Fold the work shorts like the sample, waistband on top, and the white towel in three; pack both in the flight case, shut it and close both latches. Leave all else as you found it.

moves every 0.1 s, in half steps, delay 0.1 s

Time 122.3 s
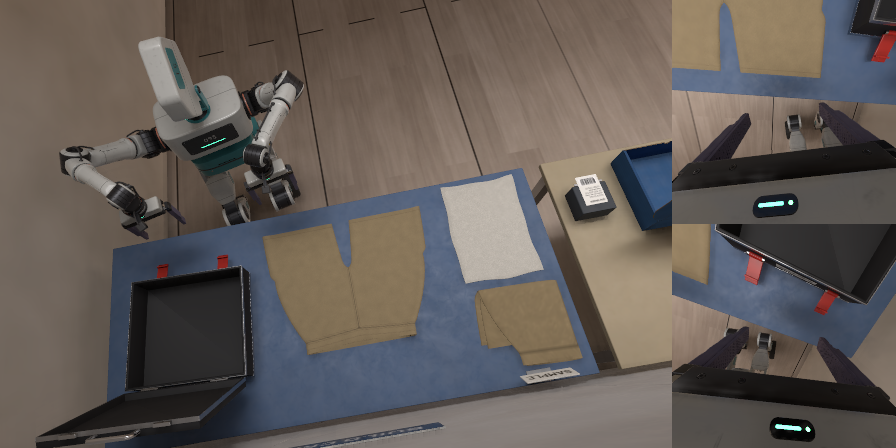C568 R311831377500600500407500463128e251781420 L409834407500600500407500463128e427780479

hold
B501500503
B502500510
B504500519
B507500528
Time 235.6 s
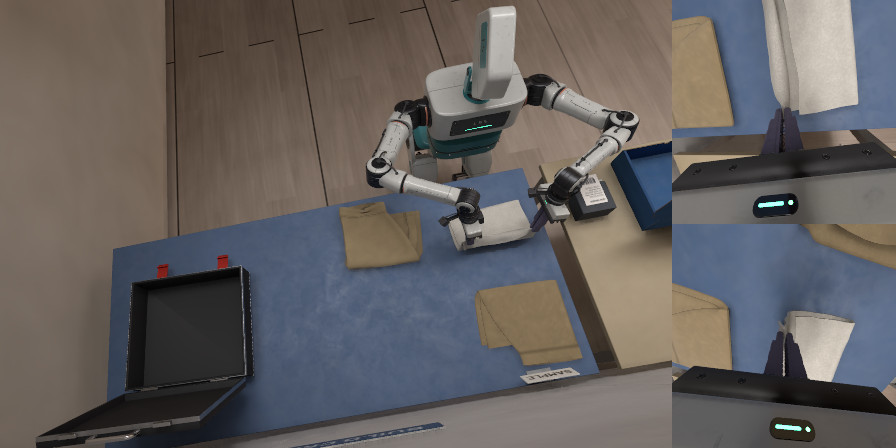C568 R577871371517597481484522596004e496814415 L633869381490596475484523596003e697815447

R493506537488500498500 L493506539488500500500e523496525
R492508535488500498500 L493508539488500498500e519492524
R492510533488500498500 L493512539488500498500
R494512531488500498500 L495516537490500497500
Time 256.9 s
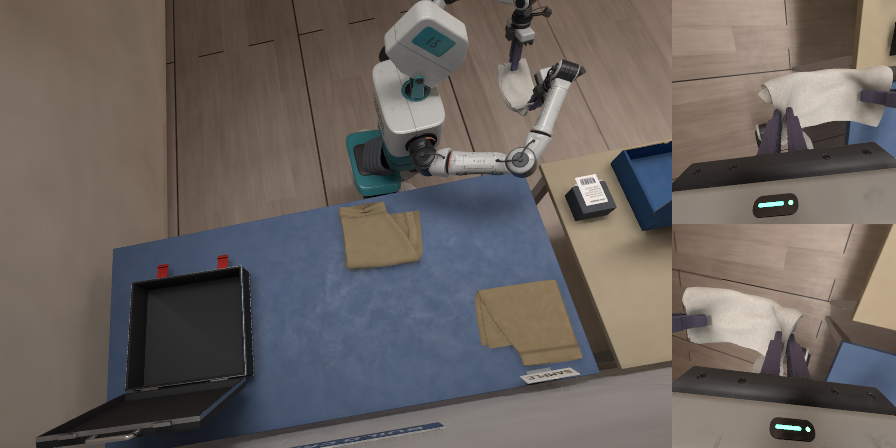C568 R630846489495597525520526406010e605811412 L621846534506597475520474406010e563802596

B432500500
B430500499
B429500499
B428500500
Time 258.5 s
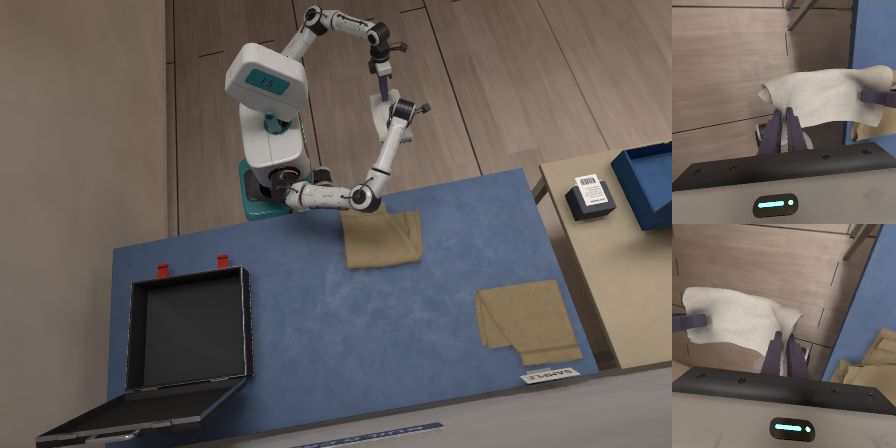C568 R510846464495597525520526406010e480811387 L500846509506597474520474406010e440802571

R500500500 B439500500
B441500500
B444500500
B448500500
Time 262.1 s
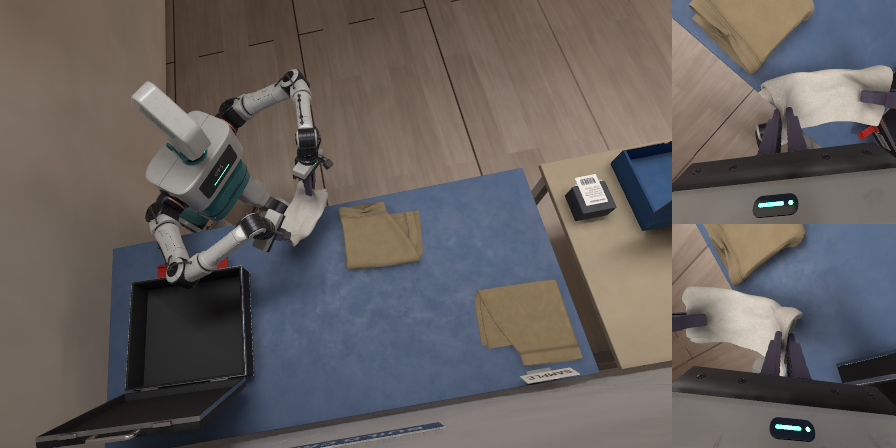C568 R410846366514597522450526417010e335811330 L434846406487597478450474417010e431802492

B500500418
B500500418
B500500419
B500500420
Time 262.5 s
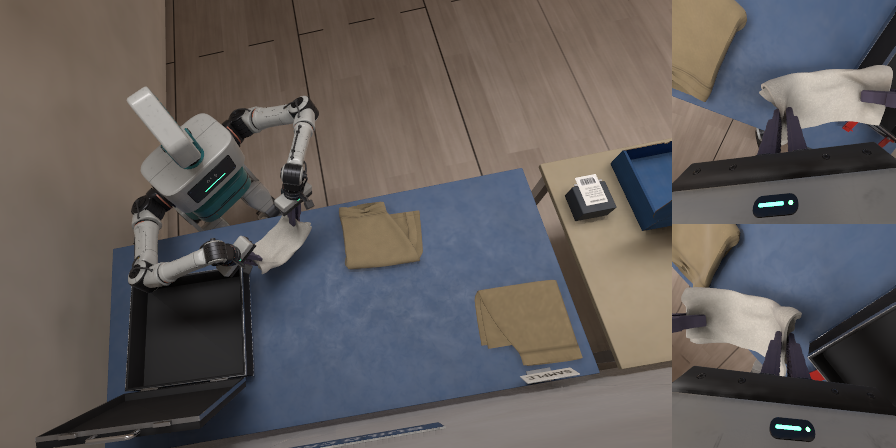C568 R385846346518597518431526433010e304811330 L418846378481597482431474432010e438802462

B500500422
R500498502 B500500424
B500500427
B500500430
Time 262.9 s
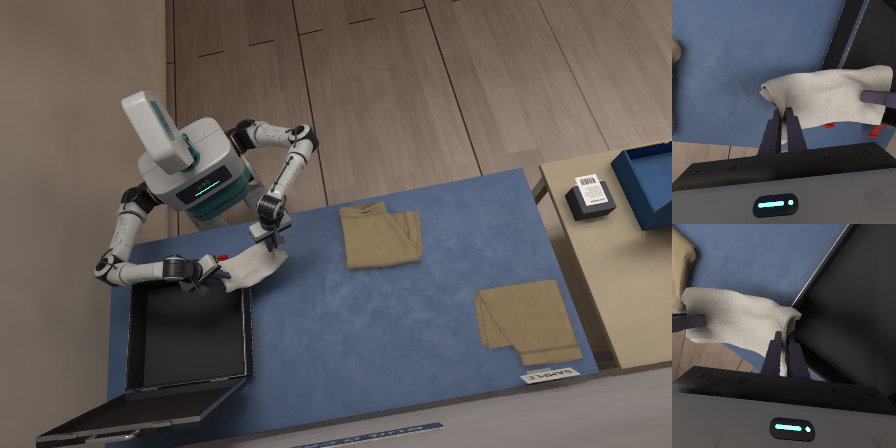C568 R355846333522597513415526453010e276811337 L396846355477597487416474453009e437802434

R500500500 B500500434
B500500438
B500500442
B500500447
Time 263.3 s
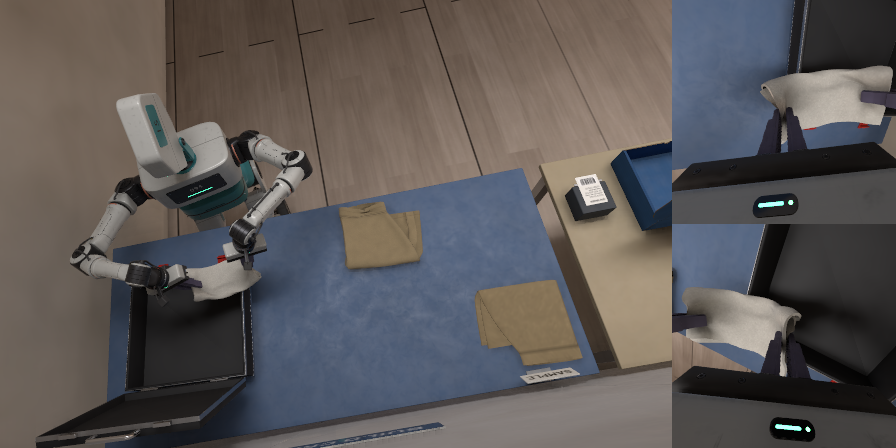C568 R332846328524597508408526470010e254811348 L376846342475597492408474470009e431802411

B500500452
B500500458
B500500464
R502500500 B500500470
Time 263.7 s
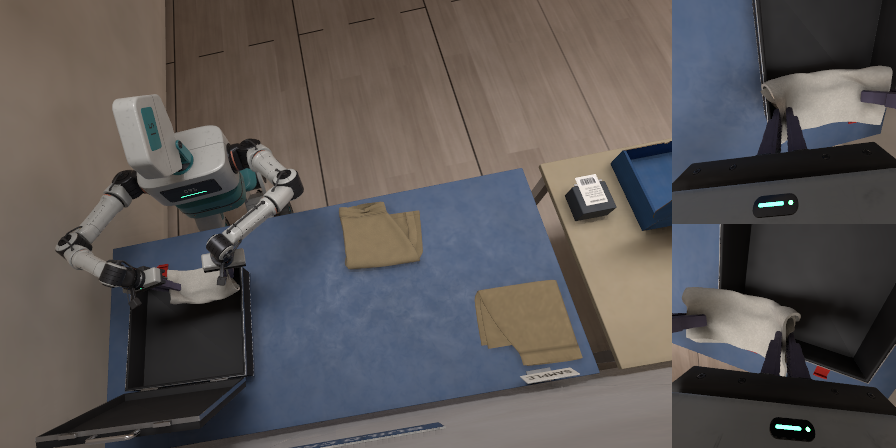C568 R318846327525597505405526481010e241811357 L363846336475597495405474480009e425802397

L502500502 B500500476
B500500482
R502500500 B500500488
hold
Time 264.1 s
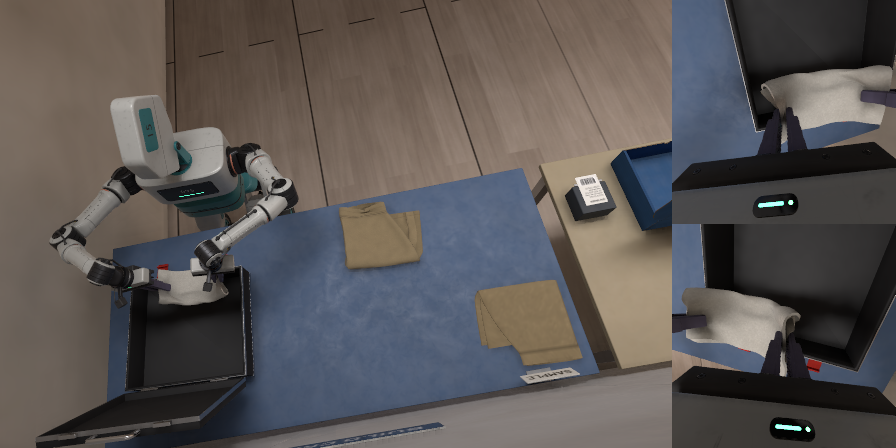C568 R311846327525597504404526486010e236811362 L357846334474597496404474486009e422802391

hold
hold
hold
hold
R495500493 L495500493
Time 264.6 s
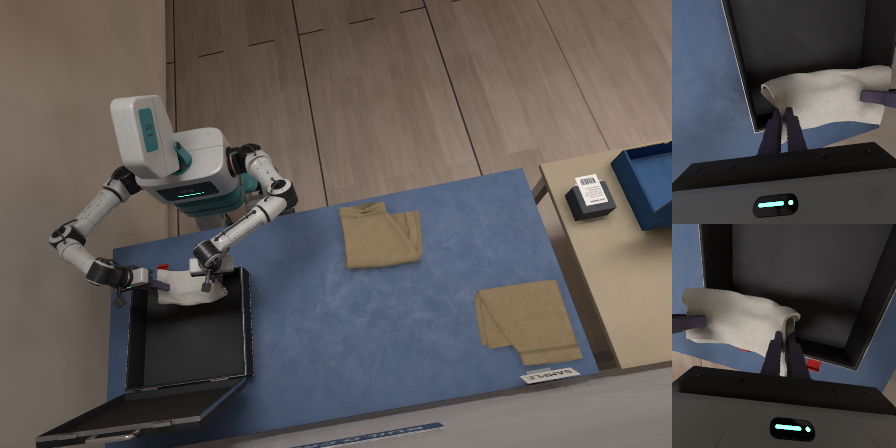C568 R311846327525597504404526487010e236811362 L357846334474597496404474486009e422802391

R490500485 L490500485
R485502480498502500500 L485502480498500500500
R483502476 L485502476
R483502474498502498500 L482502472496500499500
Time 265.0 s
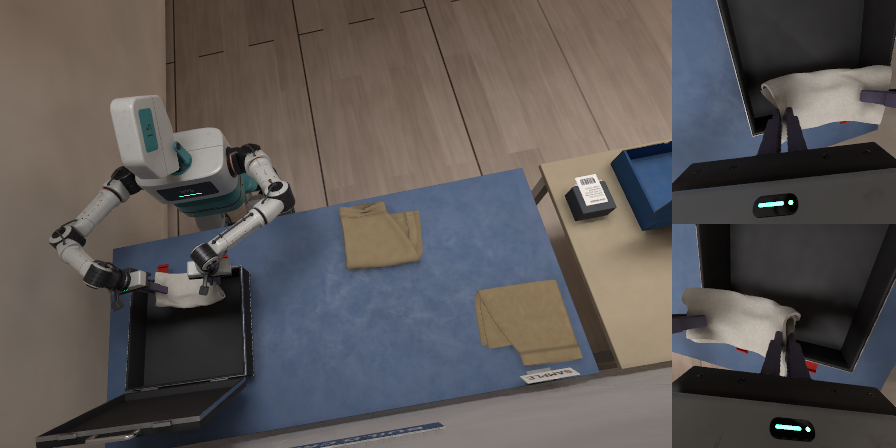C568 R309846324525597503404525486010e236811362 L354846331474596496405474486009e418802388

R480506470496502499500 L482504470
R480506468 L480506468496500500500
R480508468498502500500 L480508466496502500500
R482510468496504500500 L482510466496502499500
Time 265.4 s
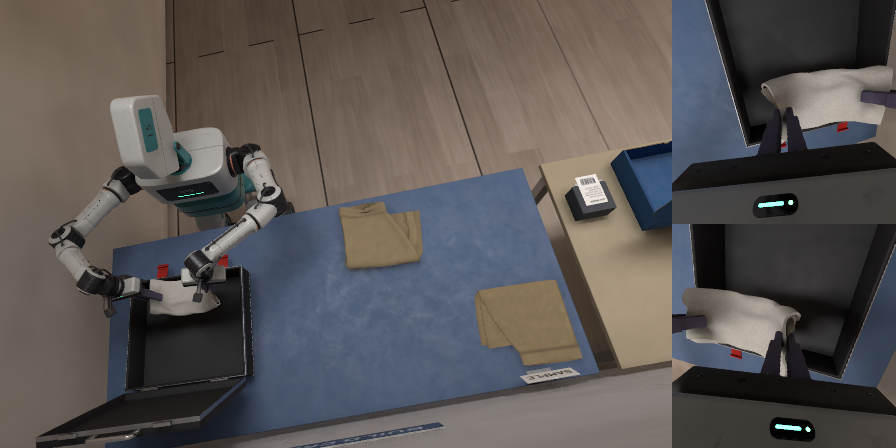C568 R304847317526597501404526487010e235813362 L350847324475596493404474486009e412802384

R484512468494504499500 L484512468496500499500
R486512471 L488512471496500500500
R491514475496502500500 L491514475496500500500
R497518478496502500500 L497518478494500499500
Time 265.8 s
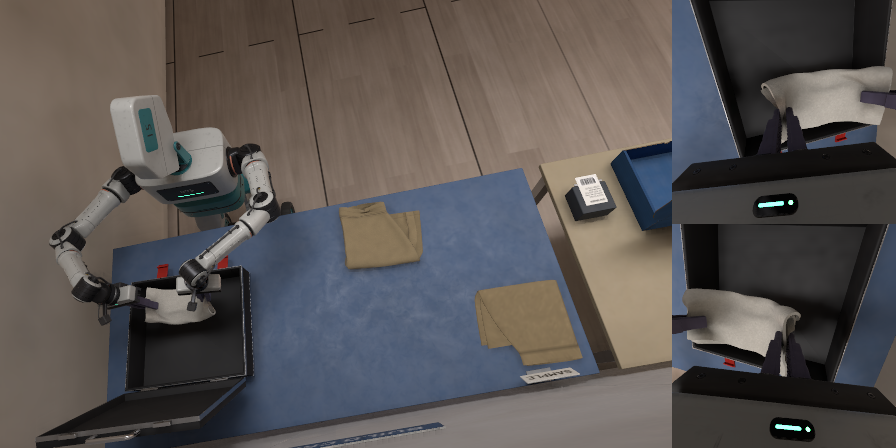C568 R301850310526596497404526487010e234814361 L346850316475596491404474487009e407804381

R502522482496502499500 L499520480
R502528482496502499500 L502524482496500500500e500506496
R502532482 L502532482e502508498
R502538486498502500500 L504538485496500500500
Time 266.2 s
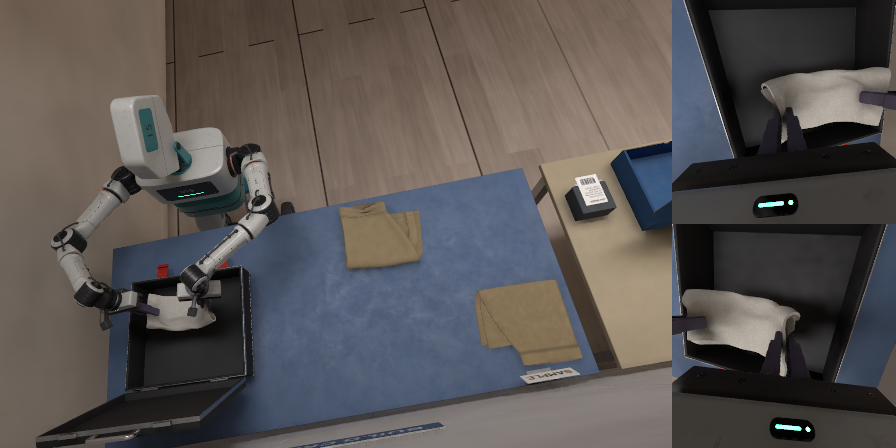C568 R301856307527596495404526487010e234817361 L346855313476596488404474488009e406806380

R502542486496502499500 L504544485496498499500
R501544490496502499500 L502544488496498499500
R501542492 L501542492
R501540496498502500500 L502540498
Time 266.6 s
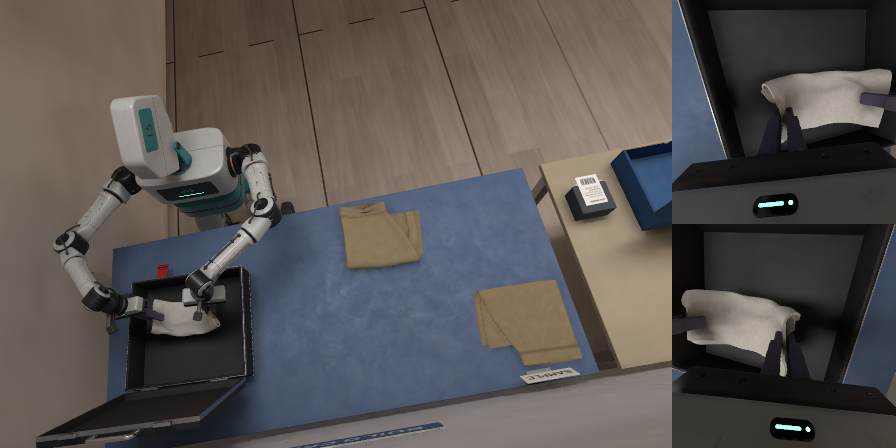C568 R301865304527596492404526487010e232822360 L347865310476596486404474487009e408810379

R500538502 L500538502
R496536513 L497536510
R497534521502500500500 L496536519
R497532527504500500500 L497534527502502502500
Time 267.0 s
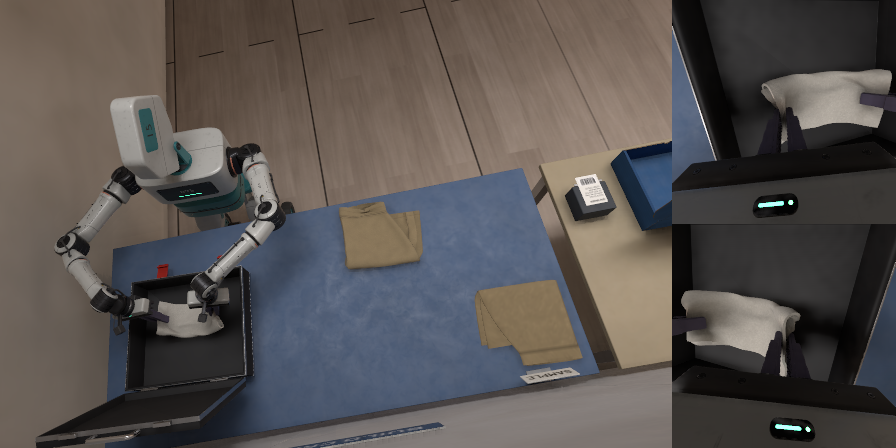C568 R301874305527596491404526487010e229826361 L347873311476596485404474487009e411814379

R497528527506500499500 L498528529504502501500e515502506
R496522529506500501500 L496522529506502501500
R496520531508498501500e489502505 L494518531506502501500
R496516531508498501500 L496518531508504501500
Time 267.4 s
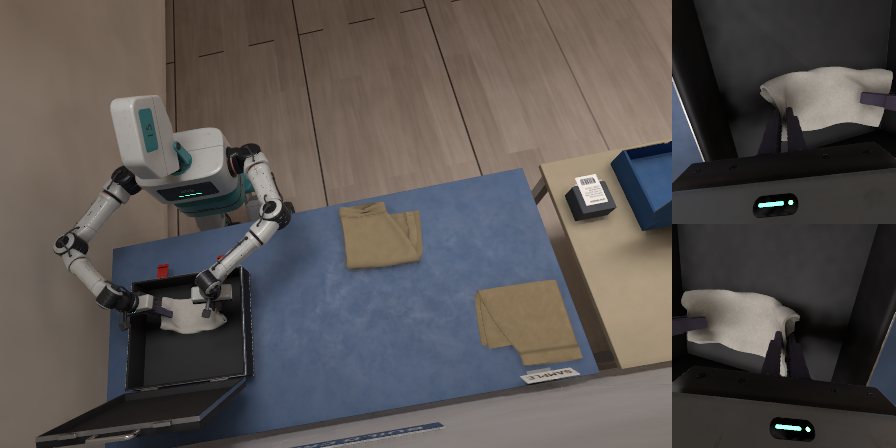C568 R300879311527596495404526488010e225828362 L346879317475596489404474487009e414815380

R495514527508498501500 L496516529508504501500
R495514525508498501500 L497512525506502501500
R495510521506500501500 L501512520506502501500
R494508517504500501500 L502510518506502501500
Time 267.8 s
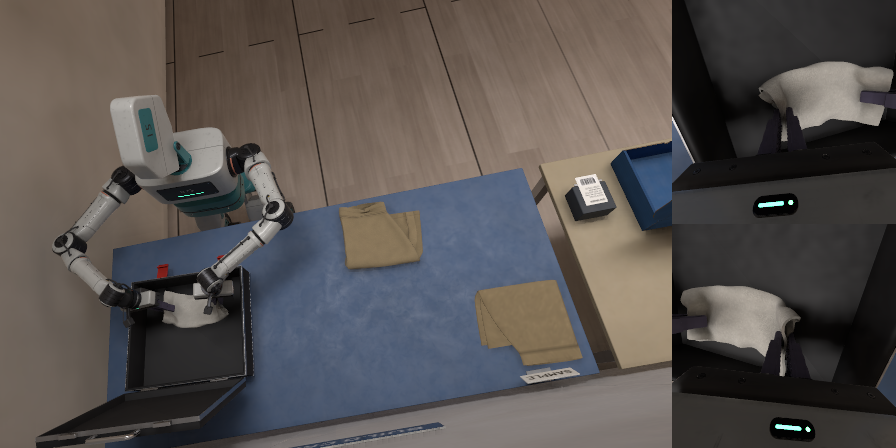C568 R299883317526596501404526487010e224829363 L345882323474596494404474487009e416816380

R494508513504500501500 L500508516504502500500
R497506506 L499504510
R498502502502500500500
hold
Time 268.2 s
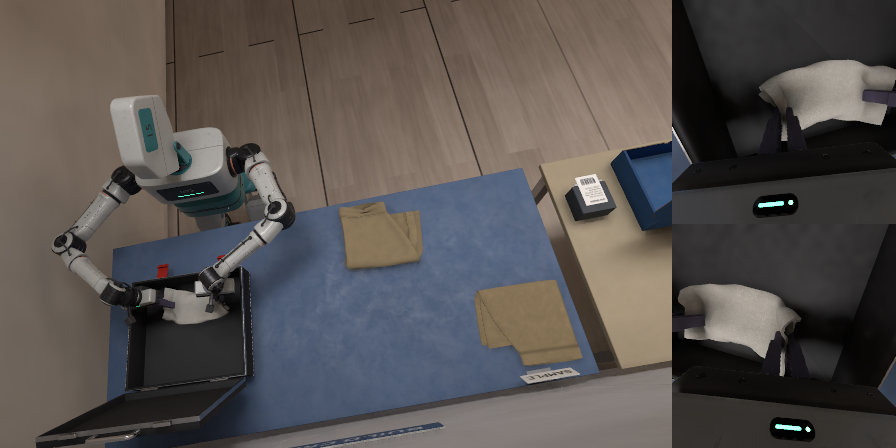C568 R299884319526597503404526488010e223830364 L345884326474597496404474487009e417817381

hold
R500496498 L502496498502502500500
R501492496502500502500 L501492496504502500500
R501488492504500501500 L501490494504502501500
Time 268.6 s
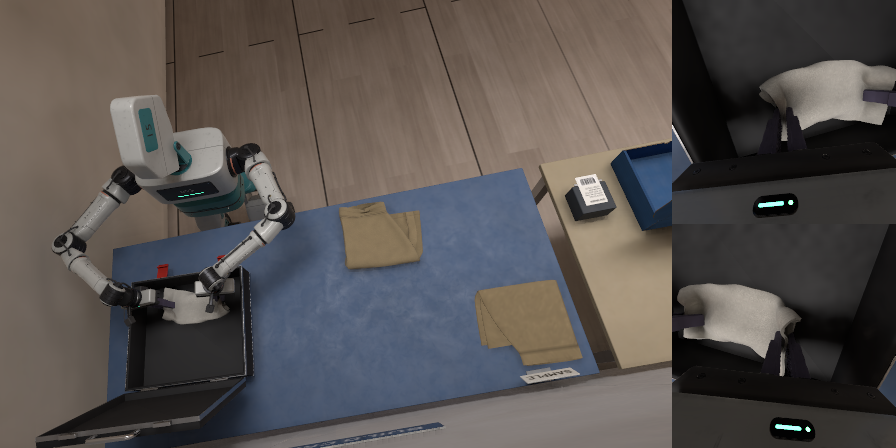C568 R298883319526597504404526488010e224829363 L346883325474597497404474487009e416817380

R501490490506500501500 L503490490504502501500
R500494486 L504494485
R500498484500500500500 L504498483
R502500482 L504502481
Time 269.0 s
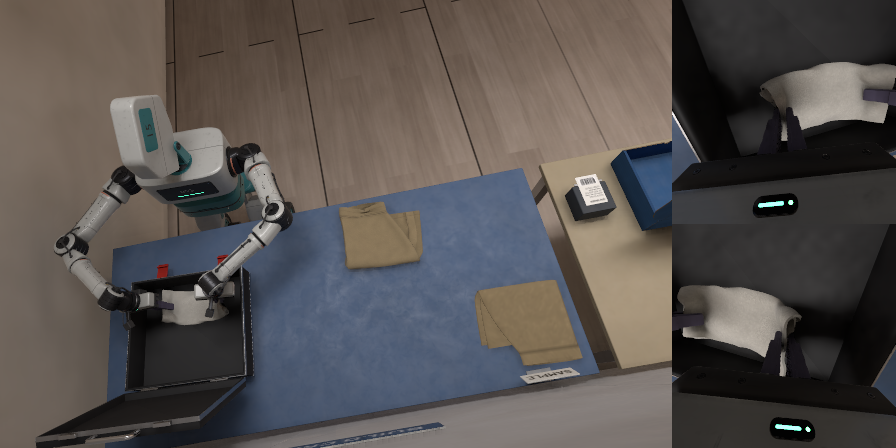C568 R299882317525596507404526488010e227829362 L346882323474597500404474487009e414818379

R502504482 L504504481
R502508482496502500500 L504506483496500499500
R502508484 L502508486494498499500
R500508488496502499500 L500508488
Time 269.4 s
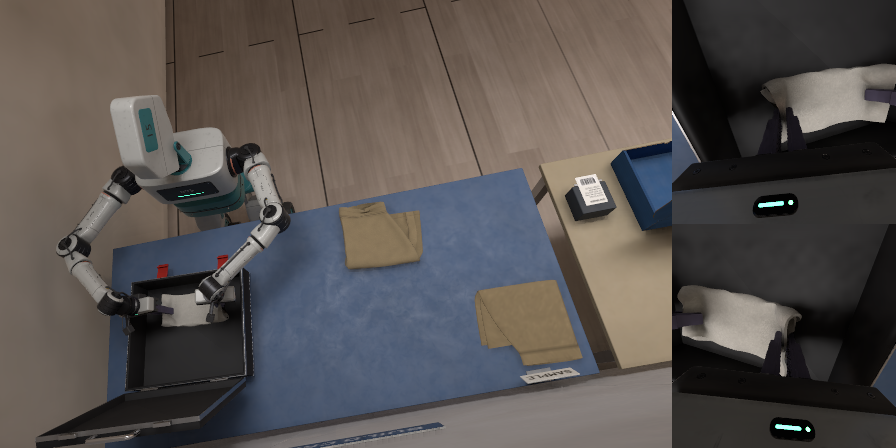C568 R299883313525597505404526487010e229829361 L347883319474597498404474488009e412818378

R501508490496502499500 L503508490498500500500
hold
R500502500 L500502498
hold
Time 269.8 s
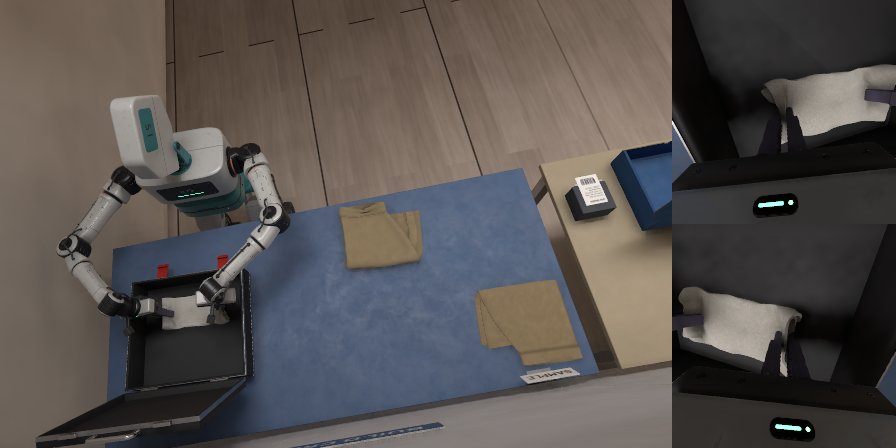C568 R299884311526596503404526487010e228830361 L347884317474597497404474487009e412819378

hold
R499500504 L499500506
R497502510 L499502510
R498502512 L498502512
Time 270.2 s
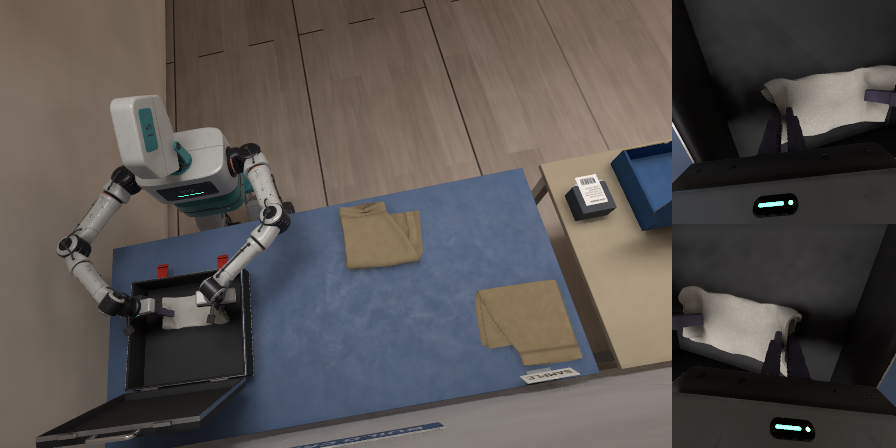C568 R299884312526596503404526488010e227830361 L347884318474597497404474487009e413819378

R498502512500500502510 L498502514500500500510
R495500507500500502508 L503500510500500498509
R492500503500500502518 L508500503500500498518
R490500499501500506500 L510502503501500494500e494490499
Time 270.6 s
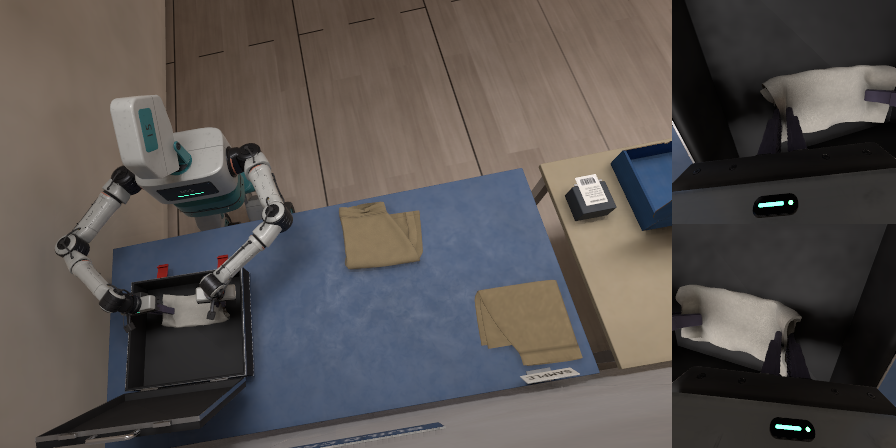C568 R298884314525597503404526487011e226830362 L347884320475597496404475487009e415819379

R490500497499500508522 L512502502503500492530e490486499
R488498498499500510500 L510498501503502490500
R488498500499500510526 L512498500501502490517
R488498498499500510500 L514498502501500490500
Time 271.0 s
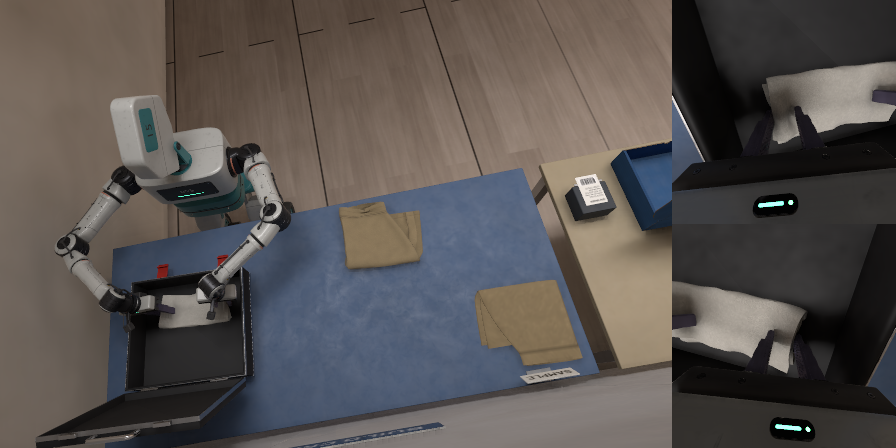C568 R295884314518598502403518487052e227828361 L350884321482598497402482487052e412816379

R488500498497500510510 L512500502501500490510
R488500498499500508500 L512500502501500492500
R490500499499500506500 L510500503501500494500
R494500501499500506500 L506498499501500494500
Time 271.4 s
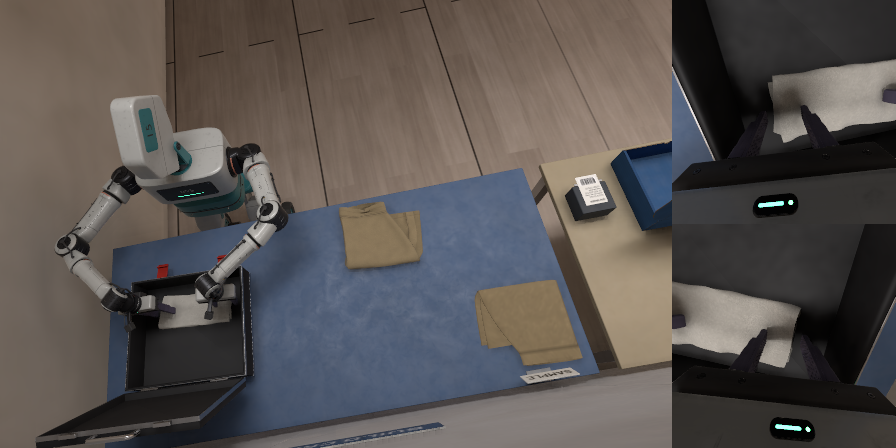C568 R293884313513599502402513487062e228827361 L353884321488599498402488487062e411815379

R498496500499500506500 L502494500
R500482500499500506500 L500482500501500494500
R500466500499500506500 L500466500501500492500
R500448500499500508500 L498448500501500492500
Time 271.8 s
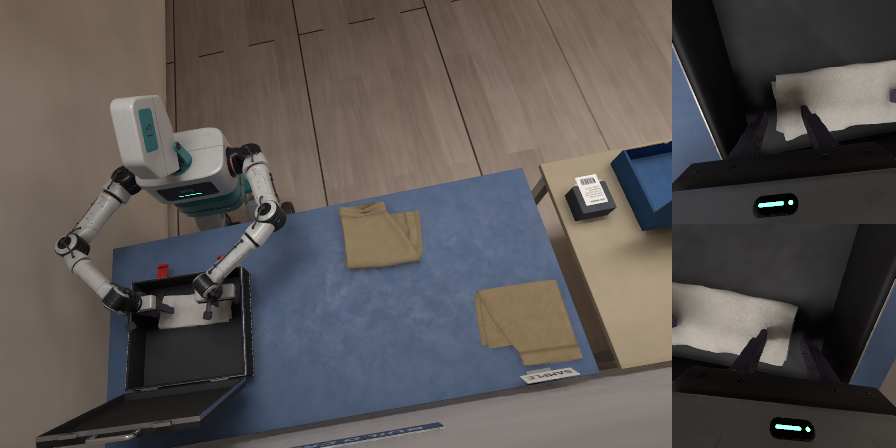C568 R292880313507600500401507487062e230824360 L353880321493600499401493487062e408812378

R500434500499500508500 L500436500501500492500
R502426500499500508500e526454501 L500428502501500492500e468462504
R500424500499500508500 L500422500501500492500e467460506
R500426502 L500426500e470466506
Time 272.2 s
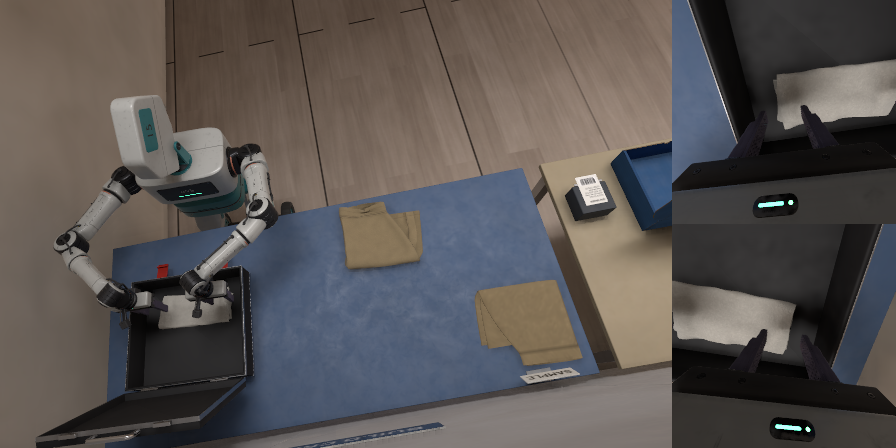C568 R292866313502600500401502487062e236815360 L353866321499600499401499487062e401805379

R500432500e519452510 L500434500
R500444500e517456510 L500444500
R500454500e515466508 L500454500
R500476500e509480505 L500474500
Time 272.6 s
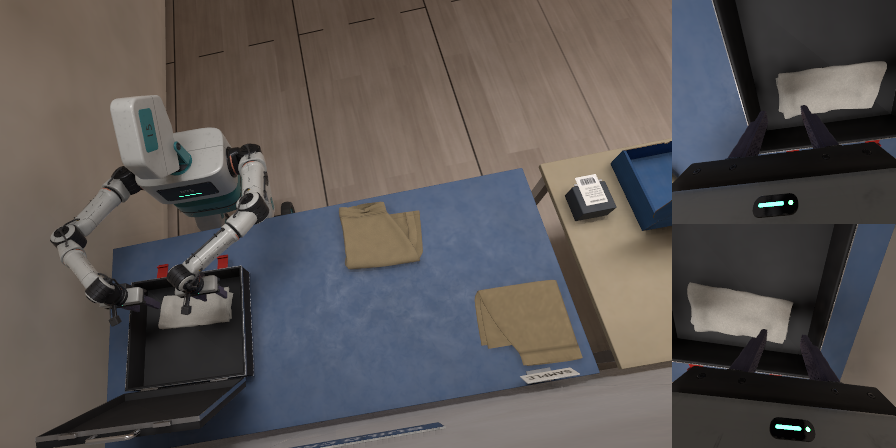C568 R293852313500600500401500487062e240806362 L353852321500600500401500487062e397800380

R500492500
hold
hold
hold
hold
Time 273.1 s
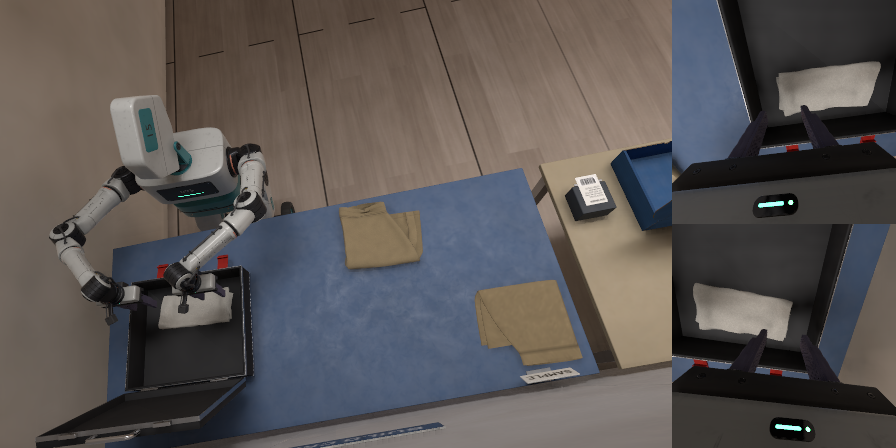C568 R292850313500600500401500487062e240805363 L353850321500600500401500487062e397799381

B500500502
B500500506
B500500512
B500500519
B500500525
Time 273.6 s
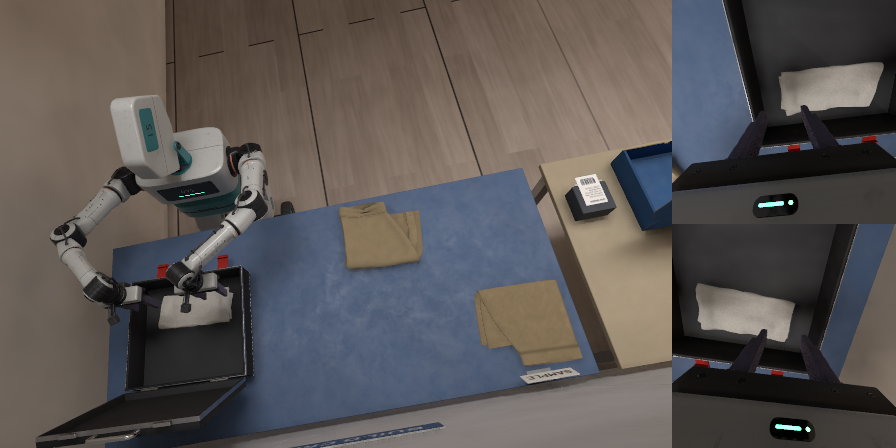C568 R297850312500600500401500484062e243805360 L358850323500600500401500484062e399799383

R502500500 B500500531
B500500538
L502500500 B500500544
B500500548
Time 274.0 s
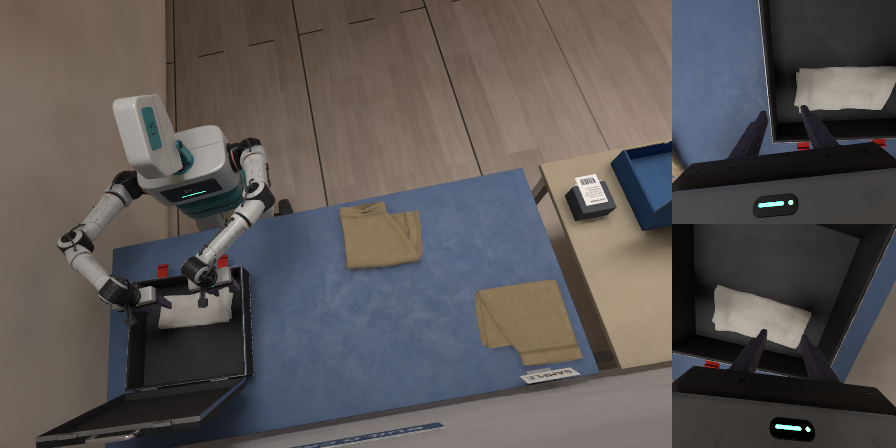C568 R311850311500600500403500474062e254805352 L370850327500600500403500474062e407799393

B500500553
L500500502 B500500558
R502500500 B500500563
L502500500500498500500 B500500567
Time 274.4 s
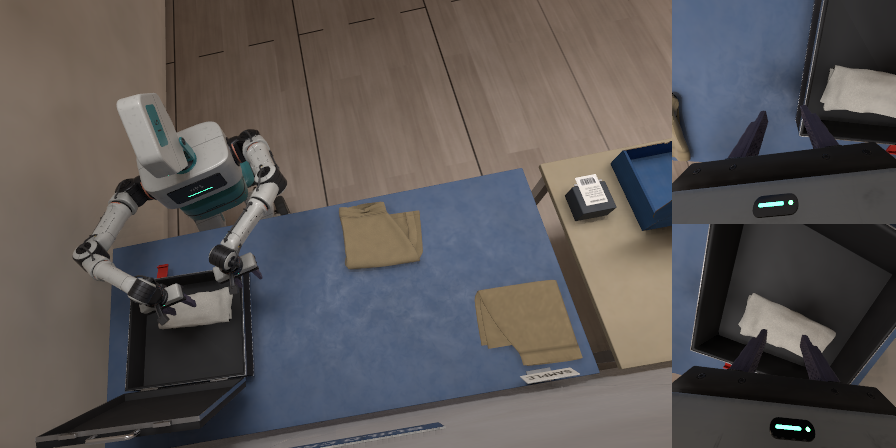C568 R335850311500600500409500458062e273805342 L391850338500600500409500458062e416799410

B500500571
L500500500 B500500574
R500500500500498500500 B500500576
B500500578
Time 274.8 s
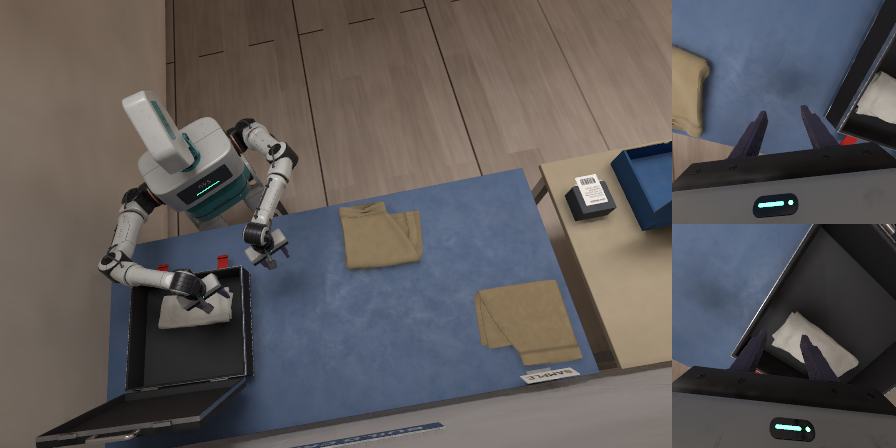C568 R370850320500600500423500436062e300805334 L417850359500600499423500436062e423799433

R500500502500500500500 B500500580
L500500502 B500500582
B500500582
B500500582
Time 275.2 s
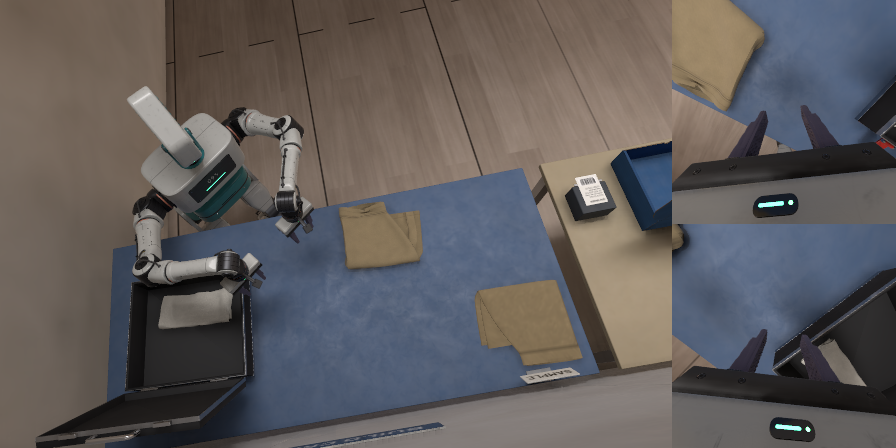C568 R398850335500600500439500421062e330805333 L435850383500600499439500421062e424799460

B500500582
B500500582
B500500580
B500500578
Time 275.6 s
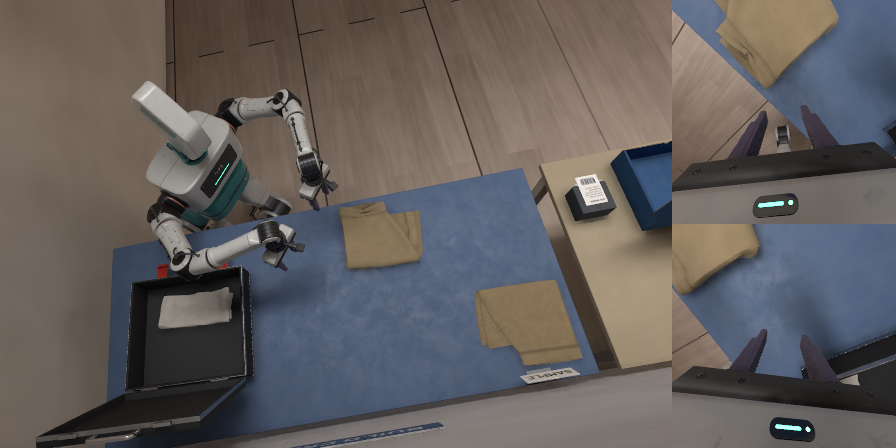C568 R425850358500600500461500408062e359805340 L449850415500600499461500408062e419799486

B500500576
B500500573
B500500570
B500500566
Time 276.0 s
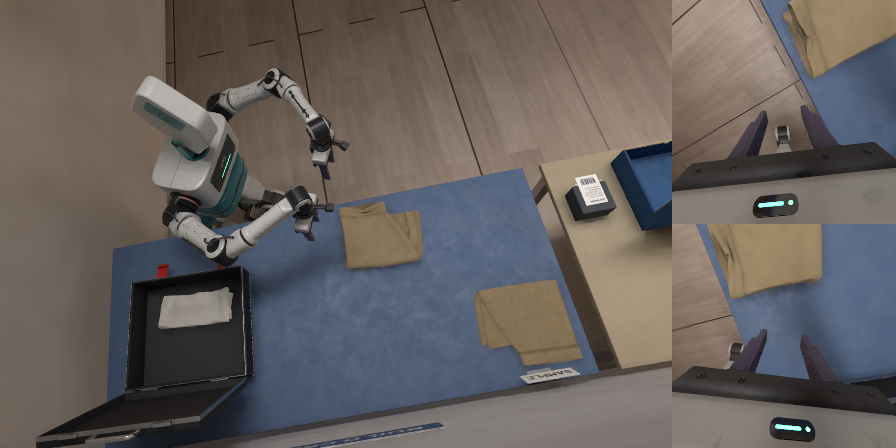C568 R443850385500600500484500401062e384805352 L454850446500600499484499401062e408799508

B500500562
L500500498 B500500558
B500500553
R500500498 B500500547
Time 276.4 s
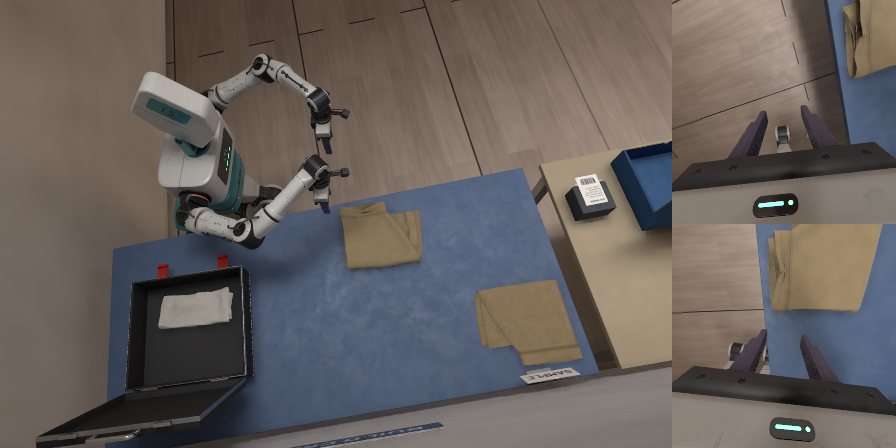C568 R454850410500600500503500400062e401805365 L452850471500600500503500400062e397799523

B500500542
B500500537
B500500531
B500500524
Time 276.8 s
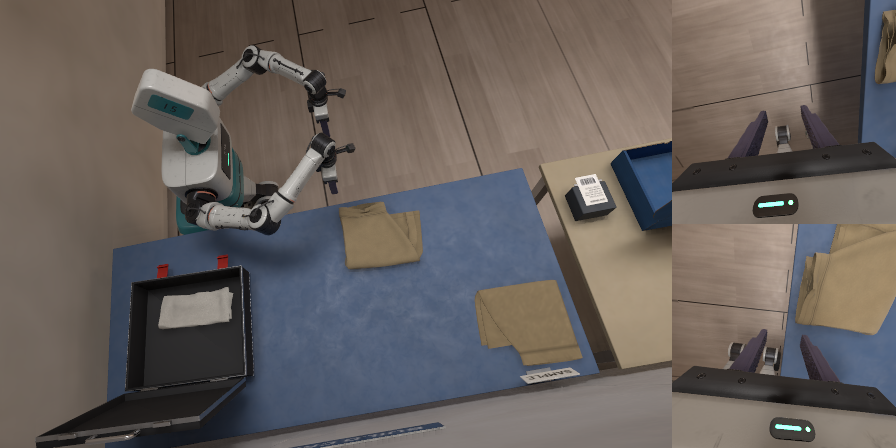C568 R458850427500600500515500401062e410805375 L449850488500600500515500401062e388799531

L500500498 B500500517
R500500498 L501500496 B500500511
B500500505
L500500500 B503500501
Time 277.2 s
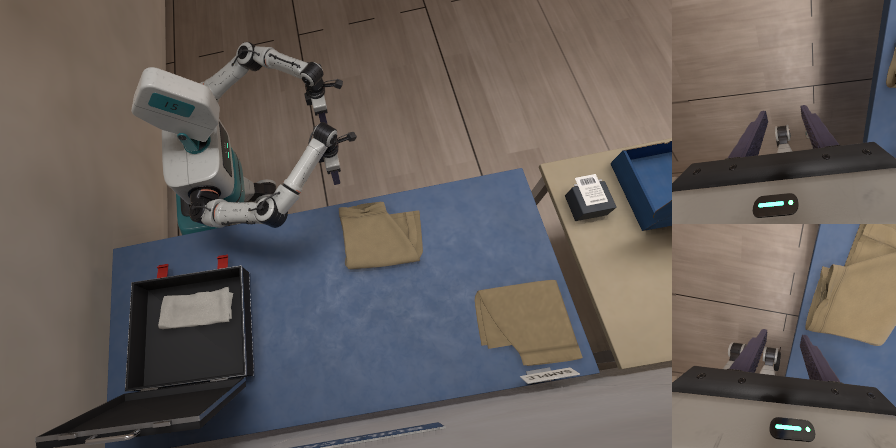C568 R459850433500600500520500402062e413805378 L447850493500600500520500402062e385799533

B508500500
R502500500 B515500500
B522500500
B529500500
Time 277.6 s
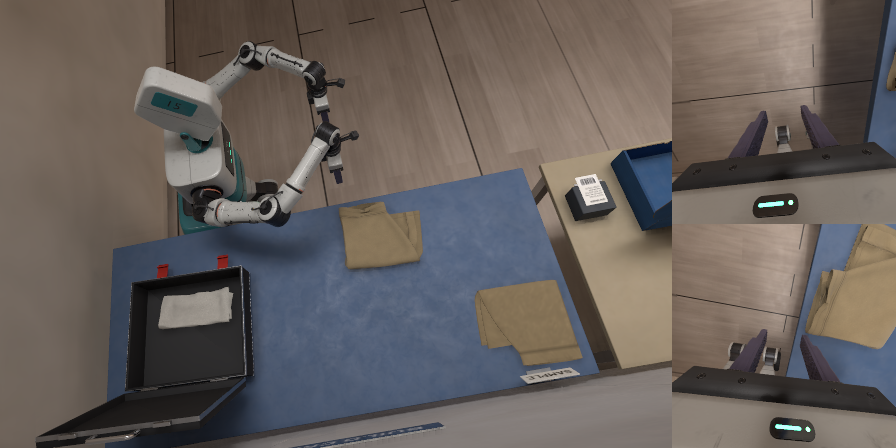C568 R463850434500600500520500402062e419805379 L451850494501600500520500402062e391799534

B535500500
L502500500500502502500 B540500500
B545500500
L500502500500500500500 B551500499
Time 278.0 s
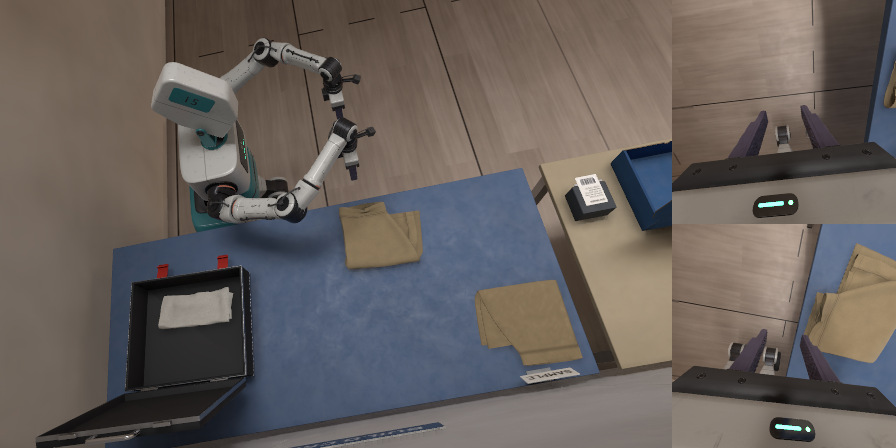C568 R479850437500600500520500402062e436805383 L467850497500600500519500402062e408799537

B556500499
B559500499
B562500500
B565500500
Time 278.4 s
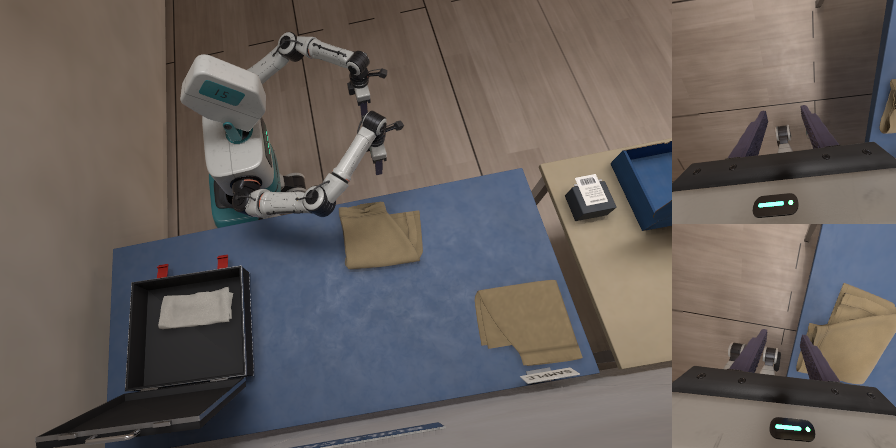C568 R504850442500600500520500402062e462805388 L492850502500600500519500402062e434799543

B568500499
B570500499
B570500500
B570500500
